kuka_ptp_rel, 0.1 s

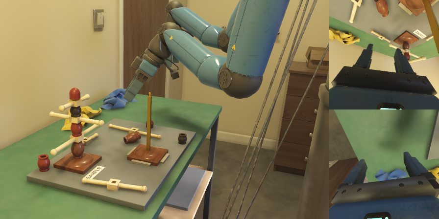R joints 28 22 92 0 -114 -28, 498 -441 230, 0 0 -100, 0 100 0, 94. L joints -40 6 102 -28 -91 56, 488 15 199, 49 20 -85, -37 93 1, 55. Torso joints 818. Base. Camera 66 898 480, 31 -90 -32, -94 -34 4

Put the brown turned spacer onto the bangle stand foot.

R: PTP_REL {A1 -0.01, A2 -0.02, A3 0.05, A4 0.00, A5 -0.02, A6 0.01}
L: PTP_REL {A1 -1.43, A2 1.46, A3 -3.02, A4 -0.35, A5 -1.10, A6 5.48}
